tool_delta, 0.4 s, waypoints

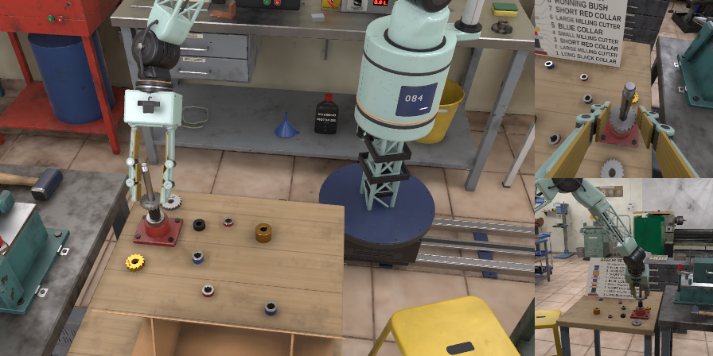R -283 851 874, -6 79 -62, -99 1 10, 56. Base. Camera 994, 0 68 74, 100 0 0

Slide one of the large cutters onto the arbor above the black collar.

R487500516500500500518 B500500500
